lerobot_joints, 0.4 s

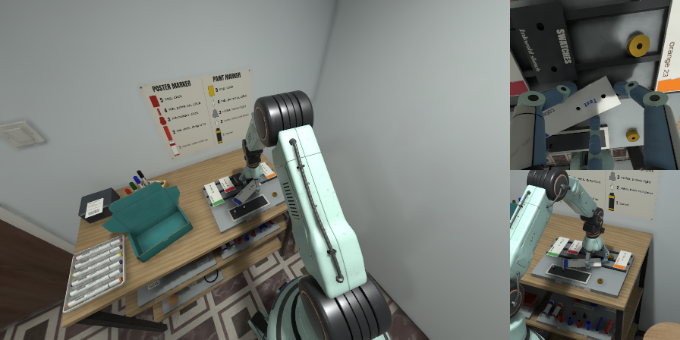R joints 20 39 95 3 37 114, 487 -195 37, 2 -3 -100, -73 -69 1, 64, tips 0 -39 147, 35 20 146, -35 20 147. Torso joints 279. Base. Camera 36 159 713, 55 -45 -70, -63 -78 0
{"j1.pos": 20.4, "j2.pos": 39.2, "j3.pos": 95.2, "j4.pos": 2.5, "j5.pos": 36.9, "j6.pos": 114.3, "grip.pos": 45, "thumb_x.pos": 0.0, "thumb_y.pos": -39.4, "thumb_z.pos": 146.5, "index_x.pos": 34.8, "index_y.pos": 20.1, "index_z.pos": 146.5, "middle_x.pos": -35.1, "middle_y.pos": 20.3, "middle_z.pos": 146.6, "t1.pos": 279.2, "forward.pos": 0.0, "left.pos": 0.0, "turn_left.pos": 0.0}

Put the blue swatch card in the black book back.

{"j1.pos": 20.4, "j2.pos": 39.1, "j3.pos": 95.2, "j4.pos": 2.5, "j5.pos": 37.0, "j6.pos": 114.3, "grip.pos": 33, "thumb_x.pos": 0.0, "thumb_y.pos": -35.6, "thumb_z.pos": 146.5, "index_x.pos": 29.7, "index_y.pos": 16.6, "index_z.pos": 145.6, "middle_x.pos": -29.3, "middle_y.pos": 16.8, "middle_z.pos": 145.8, "t1.pos": 279.2, "forward.pos": 0.0, "left.pos": 0.0, "turn_left.pos": 0.0}
